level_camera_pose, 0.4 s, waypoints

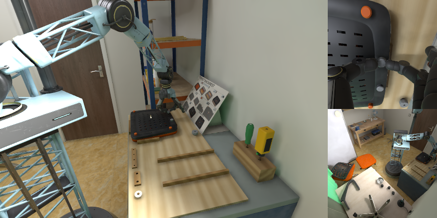R 6 514 1050, 4 100 1, 98 -4 19, 14, tips 0 -21 158, 30 100 174, 0 16 160, -30 100 174. Base. Camera 588, -2 43 90, 100 5 0
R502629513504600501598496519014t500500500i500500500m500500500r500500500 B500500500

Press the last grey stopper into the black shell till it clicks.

R501631513504600500598496519000t500503498m500494497
